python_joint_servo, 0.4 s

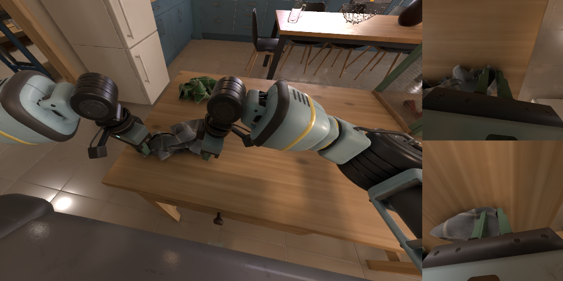R joints 110 9 -77 98 78 -90 -4, 458 67 815, 0 21 -98, -100 0 0, 22. L joints 113 64 -78 128 83 -91 49, 433 273 816, 8 -2 -100, 24 97 0, 18. Torso joints 297. Base. Head 10 52. Camera 221 13 1190, 61 11 -79, 17 -98 0
right.servo_j([1.920, 0.158, -1.336, 1.709, 1.367, -1.577, -0.073])
right.gripper.move(0.022)
left.servo_j([1.964, 1.113, -1.367, 2.231, 1.454, -1.595, 0.860])
left.gripper.move(0.018)
torso.move(0.297)
base.move(0.000, 0.000, 0.000)
head.move(0.175, 0.909)

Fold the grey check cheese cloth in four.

right.servo_j([1.919, 0.153, -1.335, 1.685, 1.371, -1.576, -0.090])
right.gripper.move(0.011)
left.gripper.move(0.010)
